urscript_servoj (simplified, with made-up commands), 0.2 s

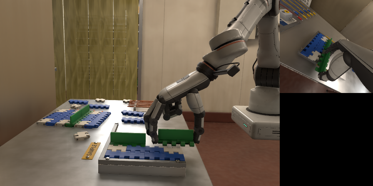R joints -55 30 89 -57 55 66, 529 504 54, -1 0 -100, 100 0 -1, 94, tips 21 10 177, 34 126 178, 9 126 178, -14 61 79, -31 60 72. Torso joints 452. Base. Camera 605 1213 315, 4 -98 -19, -100 -5 2
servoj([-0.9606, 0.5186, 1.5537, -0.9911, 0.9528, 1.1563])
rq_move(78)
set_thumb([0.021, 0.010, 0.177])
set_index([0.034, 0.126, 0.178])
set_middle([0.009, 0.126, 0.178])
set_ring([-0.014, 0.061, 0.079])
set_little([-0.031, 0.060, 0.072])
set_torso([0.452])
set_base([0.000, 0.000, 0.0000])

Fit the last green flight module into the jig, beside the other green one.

servoj([-0.9601, 0.5245, 1.5609, -0.9959, 0.9399, 1.1719])
rq_move(106)
set_thumb([0.022, 0.026, 0.176])
set_index([0.033, 0.118, 0.178])
set_middle([0.009, 0.117, 0.177])
set_ring([-0.014, 0.062, 0.079])
set_little([-0.031, 0.060, 0.073])
set_base([0.000, 0.000, -0.0001])
